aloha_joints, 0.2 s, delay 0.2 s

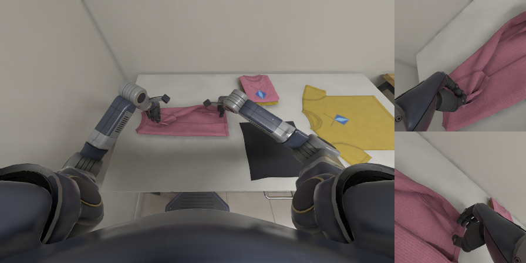R joints 40 54 -85 94 25 -73 53, 545 -126 839, 0 0 -100, 100 0 0, 28, tips 15 26 124, 21 69 125, 4 70 125, -13 70 121, -28 72 109. L joints 48 46 -69 97 35 -92 31, 488 202 853, -28 -1 -96, -96 0 28, 0, tips 15 -41 125, 21 -47 125, 8 -50 127, -12 -47 121, -27 -49 109. Torso joints 563. Base. Head 0 60. Camera 101 0 1407, 50 0 -87, 0 -100 0
[0.838, 0.801, -1.210, 1.695, 0.605, -1.598, 0.534, 0.00, 0.015, -0.041, 0.125, 0.021, -0.047, 0.125, 0.008, -0.050, 0.127, -0.012, -0.047, 0.121, -0.027, -0.049, 0.109, 0.697, 0.935, -1.489, 1.637, 0.429, -1.270, 0.929, 0.29, 0.015, 0.026, 0.124, 0.021, 0.069, 0.125, 0.004, 0.070, 0.125, -0.013, 0.070, 0.121, -0.028, 0.072, 0.109, 0.563, 0.000, 0.000, 0.000, -0.002, 1.048]

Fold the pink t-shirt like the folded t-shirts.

[0.838, 0.801, -1.210, 1.694, 0.605, -1.597, 0.534, 0.00, 0.020, -0.076, 0.105, 0.019, -0.029, 0.116, 0.005, -0.037, 0.120, -0.012, -0.047, 0.121, -0.027, -0.050, 0.109, 0.702, 0.912, -1.502, 1.617, 0.413, -1.238, 0.923, 0.31, 0.015, 0.025, 0.125, 0.021, 0.069, 0.126, 0.004, 0.069, 0.125, -0.013, 0.070, 0.121, -0.028, 0.072, 0.109, 0.563, 0.000, 0.000, 0.000, 0.000, 1.046]
